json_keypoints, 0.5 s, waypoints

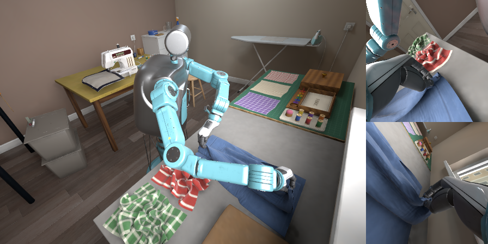R 590 -522 867, 37 -5 -93, 63 75 21, 0, tips 11 50 120, 23 54 125, 2 59 125. L 286 -272 838, -5 -8 -100, 53 84 -9, 0, tips 16 -42 123, 21 -55 126, 4 -51 124. Base. Camera 318 -936 1461, -16 80 -58, 99 14 -7
{"right": {"points": [545.6, -516.3, 978.2, 584.0, -529.4, 864.9, 596.6, -514.5, 869.1], "thumb": [11.3, 49.8, 119.6], "index": [22.6, 54.3, 124.5], "middle": [2.2, 59.0, 125.3]}, "left": {"points": [291.6, -262.6, 957.1, 291.3, -263.3, 836.6, 280.8, -280.1, 838.4], "thumb": [16.4, -42.2, 123.3], "index": [20.7, -55.3, 125.5], "middle": [4.5, -51.2, 123.6]}, "base": [0.0, 0.0, 0.000]}

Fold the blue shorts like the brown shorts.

{"right": {"points": [534.9, -534.1, 971.4, 575.7, -545.6, 858.7, 587.9, -530.5, 863.3], "thumb": [20.3, 76.3, 103.1], "index": [18.8, 30.6, 111.5], "middle": [4.5, 43.5, 117.9]}, "left": {"points": [285.8, -263.5, 953.5, 287.5, -268.7, 833.2, 277.1, -285.7, 835.5], "thumb": [21.0, -78.2, 101.9], "index": [19.2, -27.9, 111.1], "middle": [5.0, -41.6, 118.3]}, "base": [0.1, 0.2, 0.000]}
